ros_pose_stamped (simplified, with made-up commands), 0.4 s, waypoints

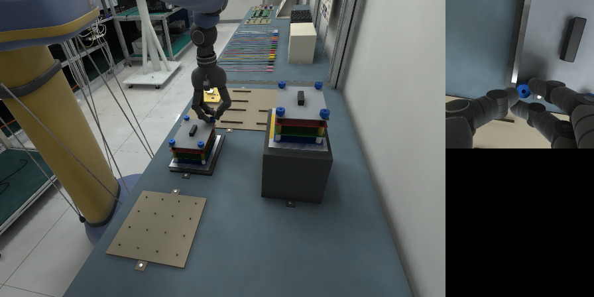R 579 -293 104, 1 0 -100, -98 19 -1, 0, tips 0 -12 175, 15 20 178, -15 -2 173. Base. Camera 570 -1029 538, 3 78 -62, 99 -10 -7
pose: {position: {x: 0.5786, y: -0.2929, z: 0.1039}, orientation: {x: -0.635, y: 0.772, z: -0.002, w: 0.004}}
gripper: {position: 0.0000}
thumb: {thumb_x: 0.0000, thumb_y: -0.0120, thumb_z: 0.1748}
index: {index_x: 0.0152, index_y: 0.0197, index_z: 0.1776}
middle: {middle_x: -0.0152, middle_y: -0.0017, middle_z: 0.1726}
base: {forward: 0.0000, left: 0.0000, turn_left: 0.000}

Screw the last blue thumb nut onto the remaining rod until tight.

pose: {position: {x: 0.5804, y: -0.2959, z: 0.1045}, orientation: {x: -0.465, y: 0.886, z: -0.001, w: 0.004}}
thumb: {thumb_x: 0.0000, thumb_y: 0.0113, thumb_z: 0.1625}
index: {index_x: 0.0152, index_y: -0.0044, index_z: 0.1676}
middle: {middle_x: -0.0152, middle_y: -0.0109, middle_z: 0.1681}
